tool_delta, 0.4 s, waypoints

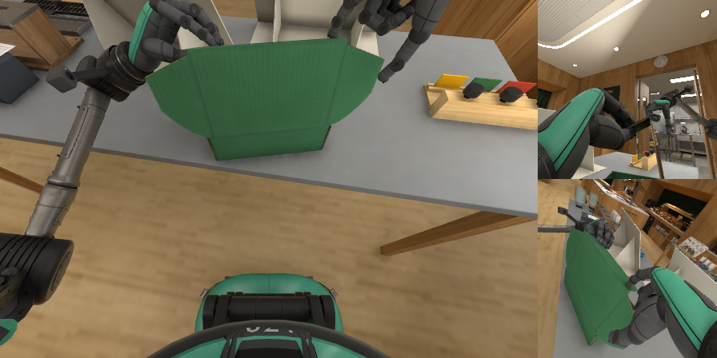R 132 170 295, -33 94 1, -70 -25 67, 50, tips 15 0 124, 21 94 125, 6 35 72, -10 34 66, -20 35 59. L -88 178 322, 96 15 -24, -25 85 -46, 0, tips 14 -39 124, 21 -51 126, 5 -53 125, -13 -53 122, -28 -50 109. Base. Head 0 47. Camera 395, 0 89 46, 100 0 0

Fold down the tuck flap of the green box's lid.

R502501518500500500499t500500500i500500500m500500500r500500500l500501501 L500501501497500498500t507459476i497522488m500508496r502510496l500500500 B500500500 E501500
